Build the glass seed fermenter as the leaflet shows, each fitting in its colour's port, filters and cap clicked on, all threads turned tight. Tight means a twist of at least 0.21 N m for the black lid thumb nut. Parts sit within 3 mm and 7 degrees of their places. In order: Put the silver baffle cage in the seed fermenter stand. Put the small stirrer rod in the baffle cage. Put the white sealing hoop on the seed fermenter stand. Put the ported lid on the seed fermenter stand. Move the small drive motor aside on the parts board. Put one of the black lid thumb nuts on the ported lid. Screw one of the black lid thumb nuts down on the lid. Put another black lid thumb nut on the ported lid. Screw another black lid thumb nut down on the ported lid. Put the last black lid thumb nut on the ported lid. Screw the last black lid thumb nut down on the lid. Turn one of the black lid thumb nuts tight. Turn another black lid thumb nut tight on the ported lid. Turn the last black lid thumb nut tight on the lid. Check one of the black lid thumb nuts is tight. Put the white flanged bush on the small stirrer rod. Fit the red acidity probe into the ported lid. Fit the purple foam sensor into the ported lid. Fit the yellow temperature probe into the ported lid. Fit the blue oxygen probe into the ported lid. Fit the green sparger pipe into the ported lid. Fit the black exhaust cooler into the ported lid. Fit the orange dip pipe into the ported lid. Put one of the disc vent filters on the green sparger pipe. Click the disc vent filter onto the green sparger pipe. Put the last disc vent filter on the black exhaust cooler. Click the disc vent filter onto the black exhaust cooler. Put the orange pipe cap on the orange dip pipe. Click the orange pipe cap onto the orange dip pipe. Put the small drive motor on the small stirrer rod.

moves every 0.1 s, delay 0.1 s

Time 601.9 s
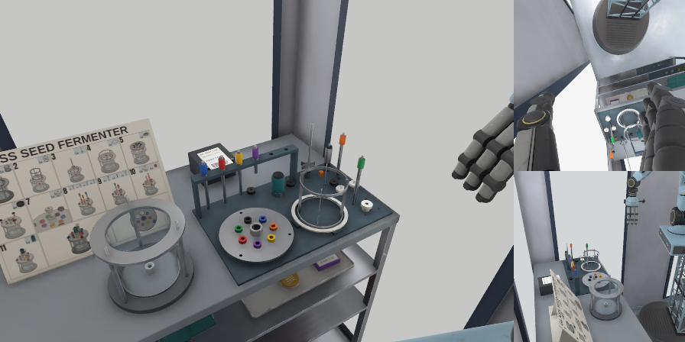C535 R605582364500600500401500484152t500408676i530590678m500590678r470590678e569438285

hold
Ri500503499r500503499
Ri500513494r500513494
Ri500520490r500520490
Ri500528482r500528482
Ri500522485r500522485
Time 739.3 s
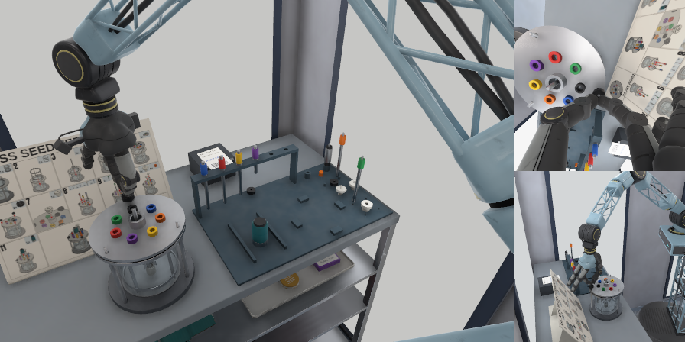C535 R423616404500600501420500559000t500486676i530620660m500506678r470616664e516491365

R501500500500452501500
R500500499500452501500
R500500499500452500500e512514515
R500501500500452500500
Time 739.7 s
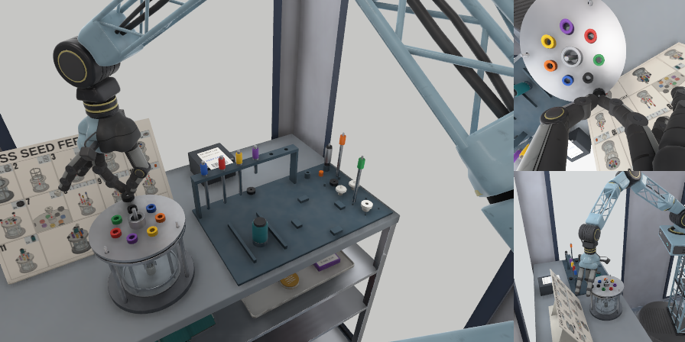C535 R423616404500600500400500503000t500486676i530620660m500506678r470616664e520494370

R501500500500451500500
R500499499500451500500
R501499499500453500500
R500501500500454500500e511515513
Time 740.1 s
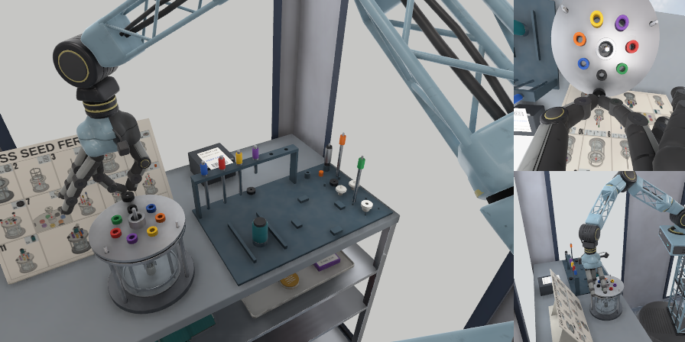C535 R423616404500600500421500439000t500486676i530620660m500506678r470616664e524500375

R501501500500453500500
R501500500500453501500
R500500500500453500500
R500502500500454500500e508517511
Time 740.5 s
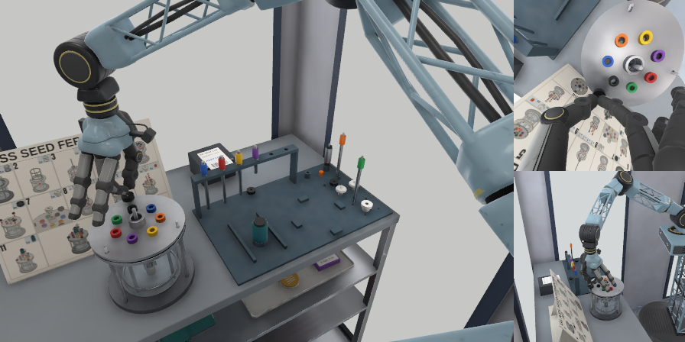C535 R423616404500600500483500401000t500486676i530620660m500506678r470616664e529506381

R500505499500454500500
R501507500500462500500
R501505500500493500500
R500505499500525500500e496496497
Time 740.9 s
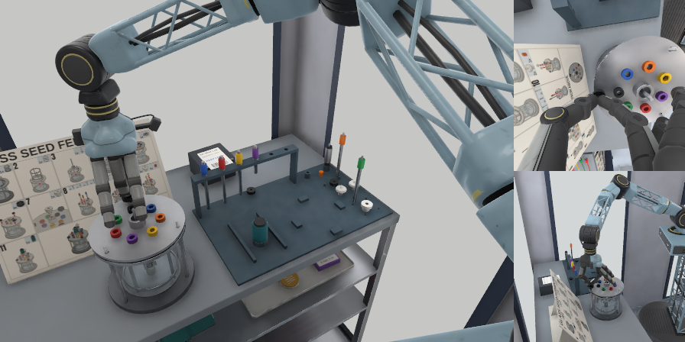C535 R423617404500600500537500407000t500486676i530620660m500506678r470616664e531512384

R499505499500543500500e493491493
R499505500500547500500e492489492
R499505501500548500500e491488491
R499505500500548500500
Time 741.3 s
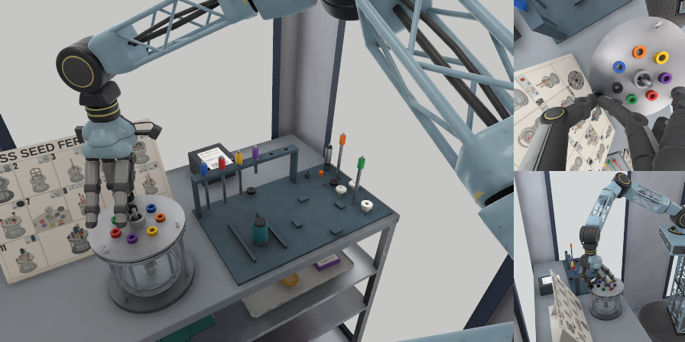C535 R423618404500600500492500400000t500486676i530620660m500505677r470616664e529508382

R499505500500548500500
R499505501499548500500
R500505501499549500500e490490490
R500505501500550500500e490490490
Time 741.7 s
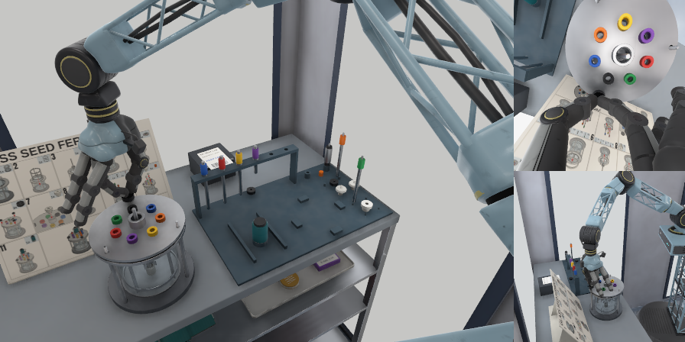C535 R423618404500600500426500432000t500486676i530620660m500505677r470616664e524501376

R500505501500550499500
R500505501500550499500
R500505501500550500500
R501505501500550500500
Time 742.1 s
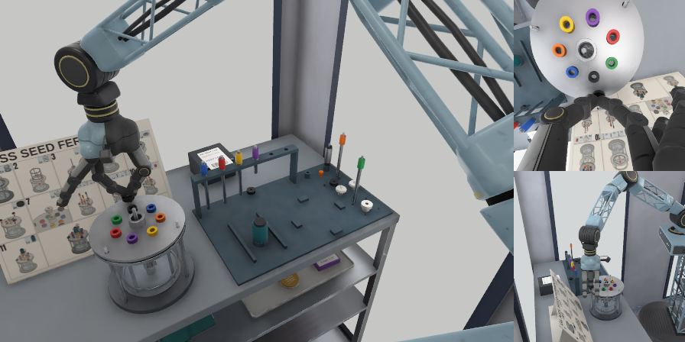C535 R423618404500600500401500486000t500486676i530620660m500505677r470616664e520497372

R501505501500549500500e489491488
R501505501500550499500e488492488
R501505501500551499500e487492487
R502505501500551500500
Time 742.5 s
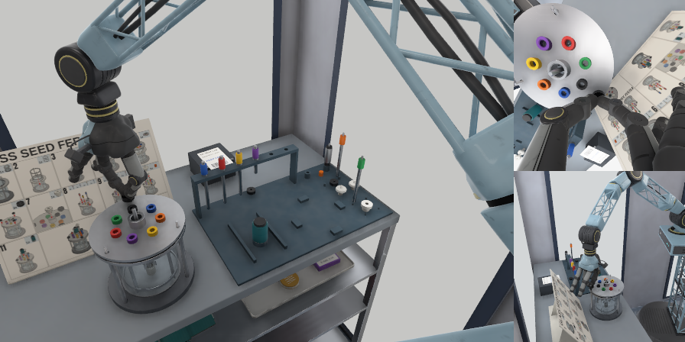C535 R423618404500600500415500552000t500486676i530620660m500505677r470616664e516493366

R502505501500551500500
R502505501500552499500
R502505500500552499500
R502505500500552499500e486494485
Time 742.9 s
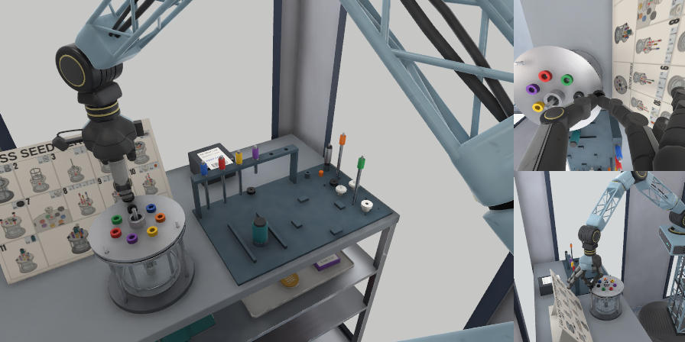C535 R423618404500600500469500595000t500486676i530620660m500505677r470616664e510489360

R502505500500552499500
R502505500500552499500
R502505499500552499500
R502505499500552500500
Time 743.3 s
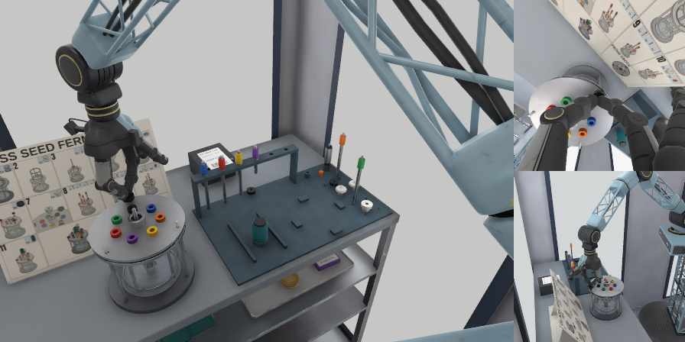C535 R423618404500600500548500588000t500486676i530620660m500505677r470616664e503485351

R502505499500552500500e485498485
R502505499500552499500m500499501e485499486
R501504499499552499500
R501503499500551499500
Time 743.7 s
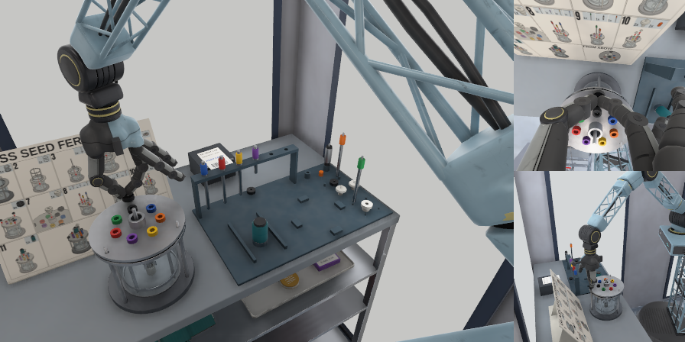C535 R423618404499600500590500543000t500485676i530620660m500505677r470616664e499484347

R501502499500547499500
R501502499500530499500m500501501
hold
hold
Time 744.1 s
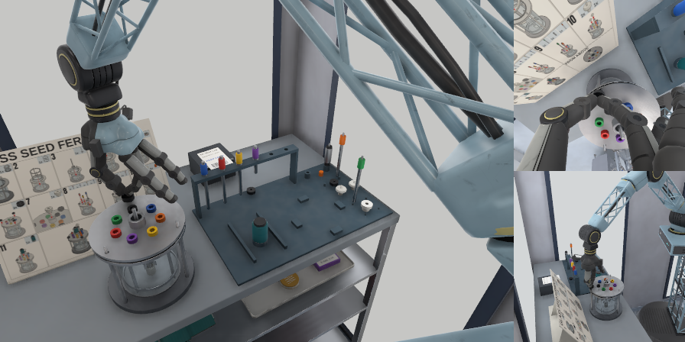C535 R423618404500600500599500484000t500485676i530620660m500505677r470616664e494483340

R500499500500501500500r500505496
R500486500t500501499i500501500m500503500
R501469500t500494500i500502499m500511501r500505496
R501452500t500487499i500504497m500518500r500505496
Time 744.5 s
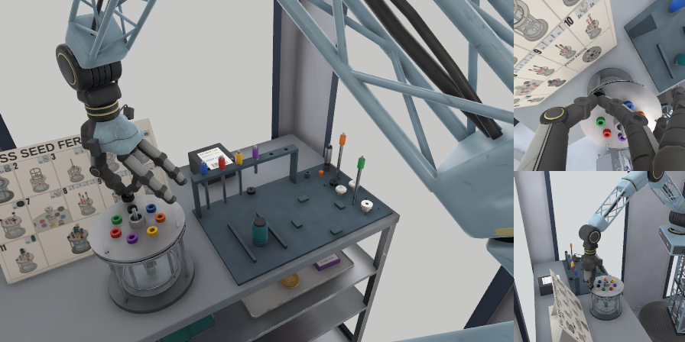C535 R423616404500600500598500482000t500486676i530621660m500507678r470619662e494482340

R501443500t500486500m500519501r500504496
R502441502499501500500m500513500e517480490
R507447504498504500500r500504496e518483494
R524470512494513501500r500503497
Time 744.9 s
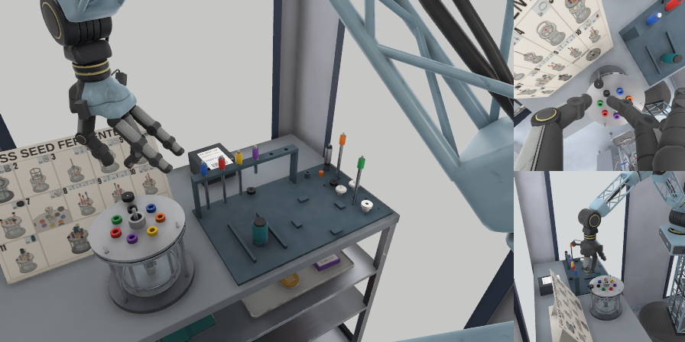C535 R424592404500600500598500481029t500473676i530624657m500525678r470621661e502472334

R540496519490522502500
R551517524487527503500
R552523525487528505500r500503497
R552524523488528506500
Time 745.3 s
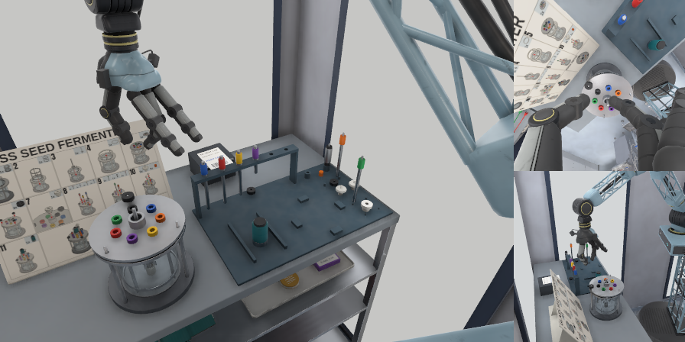C535 R437590410496599489590499457032t500471676i530624657m500527678r470620661e508471339

R552524523489528507500r500503497
R553524522490527508500r500503497
R553524522490527508500r500503497
R552523522491527509500r500506494
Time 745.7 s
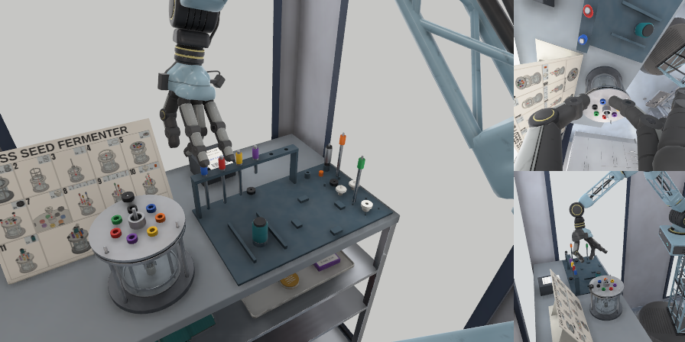C535 R457600420480596479567497426032t500471676i530624657m500527678r470618663e520473349

R552523522493527510500e543504523
R553523521494527511500e547503521
R553523520495527512500
R552524520497527512500
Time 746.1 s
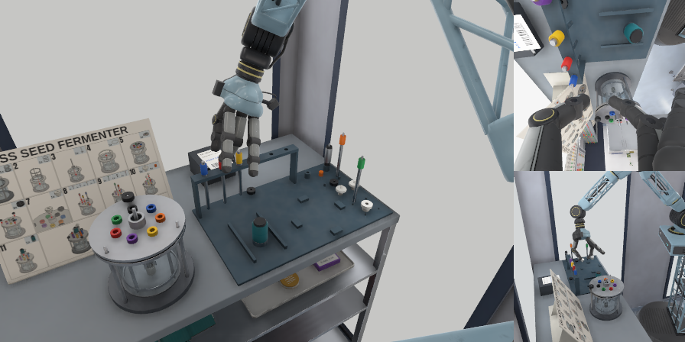C535 R481610430456588481530494405032t500471676i530624657m500527678r470619662e541475361

R550524520498527512500
R550523519499526512500
R548522518500525512500
R546522517502524511500
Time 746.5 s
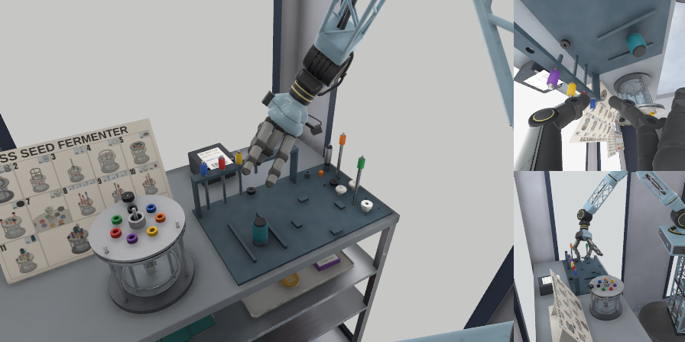C535 R498618437440580496498493400032t500471676i530624657m500527678r470619662e555477366

R544522516503523511500
R540524516503522510500
R534530516503520509500
R514540514503514506500
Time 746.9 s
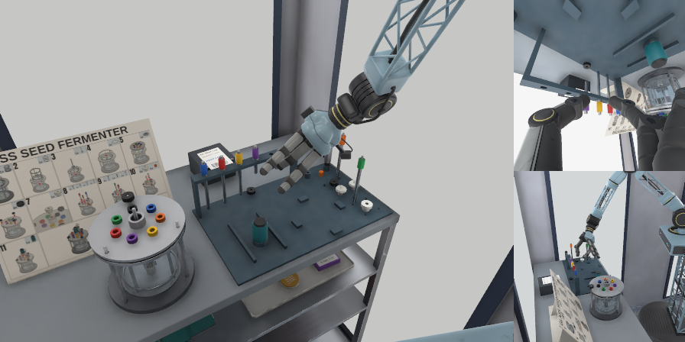C535 R516627445431570519467493406032t500471676i530624657m500527678r470619662e576483371

R493549512502507504500
R476550511
R471546512501501500500
R468535512
